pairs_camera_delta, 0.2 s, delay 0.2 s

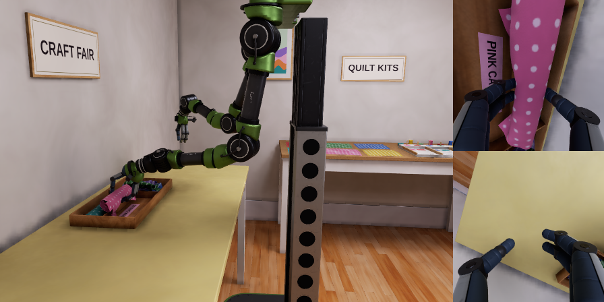R -264 -70 2164, -9 98 18, 51 20 -83, 44, tips 0 -31 145, 12 30 147, -12 29 147. L -436 178 1515, -56 81 19, -83 -56 -4, 40, tips 0 32 145, 12 -25 147, -12 -26 147. Base. Camera 1326, 1 -98 -18

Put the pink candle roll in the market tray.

R: position x=+0 y=+0 z=+0 grip=+1 thumb thumb_x=+0 thumb_y=-1 thumb_z=+1 index index_x=+0 index_y=+0 index_z=+0 middle middle_x=+0 middle_y=+0 middle_z=+0 | L: position x=+25 y=+16 z=+2 rotation rx=+0.1 ry=+0.6 rz=-3.2 grip=-15 thumb thumb_x=+0 thumb_y=-11 thumb_z=-2 index index_x=+0 index_y=+10 index_z=-3 middle middle_x=+0 middle_y=+9 middle_z=-2 | base forward=+0 left=+0 turn_left=+0.0
